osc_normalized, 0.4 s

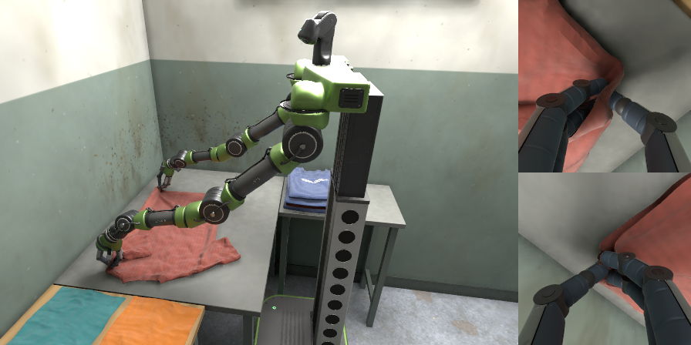R 831 -356 872, 42 13 -90, -77 58 -27, 0, tips 0 -4 144, 12 4 146, -12 7 146. L 797 236 855, 20 -9 -97, 91 38 15, 0, tips 0 6 145, 12 -6 147, -12 -6 147. Base. Camera 114 1119 1760, 10 -88 -46, -99 -12 2

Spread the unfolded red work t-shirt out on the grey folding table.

[0.010, 0.005, -0.008, 0.005, -0.007, 0.003, 1.00, 0.000, 0.000, 0.000, 0.000, 0.000, 0.000, 0.000, 0.000, 0.000, 0.006, -0.002, -0.005, 0.000, 0.000, 0.000, 1.00, 0.000, 0.000, 0.000, 0.000, 0.000, 0.000, 0.000, 0.000, 0.000, 0.000, 0.000, 0.000]
